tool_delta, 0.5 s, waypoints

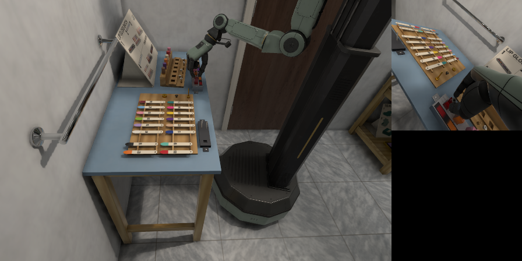R 40 567 1010, 0 100 0, -92 0 -39, 7, tips 20 38 149, 21 75 150, 8 52 89, -14 48 79. Base. Camera 1415, 4 69 72, 100 -6 0

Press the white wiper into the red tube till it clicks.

R500496487500500500501t500498500i499501500m500500501r500500501 B500500500
